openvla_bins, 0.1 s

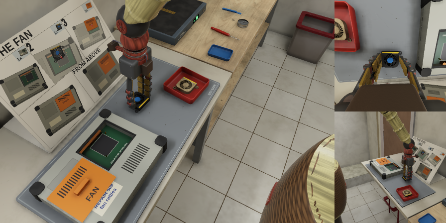R -93 -46 889, -4 63 77, -52 65 -56, 56. Camera 707, 3 -63 -78

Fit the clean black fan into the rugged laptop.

127 126 120 129 119 118 96
